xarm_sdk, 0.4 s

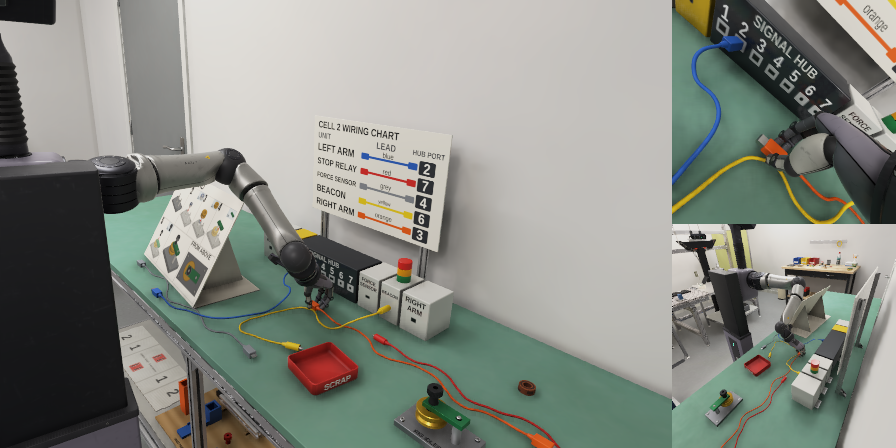R -32 -587 19, 19 3 -98, 14 -99 0, 12, tips 14 28 105, 18 52 106, 4 52 106, -11 47 102. Base. Camera -904 -38 585, 78 -54 -32, -56 -83 4
arm.set_servo_cartesian([-32.4, -587.2, 19.1, -179.9, -11.3, 7.8])
arm.set_gripper_position(125)
arm.move_thumb(13.6, 27.8, 105.0)
arm.move_index(18.1, 52.1, 105.6)
arm.move_middle(3.9, 52.3, 105.6)
arm.move_ring(-10.8, 47.0, 102.3)
base.move(0.0, 0.0, 0.0)

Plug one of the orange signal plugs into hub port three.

arm.set_servo_cartesian([-32.8, -590.6, 72.5, -181.7, -9.7, 6.6])
arm.set_gripper_position(2)
arm.move_thumb(14.9, 47.6, 97.6)
arm.move_index(17.3, 40.3, 101.6)
arm.move_middle(4.0, 46.9, 103.6)
arm.move_ring(-10.1, 45.3, 101.6)
base.move(0.0, 0.1, 0.0)
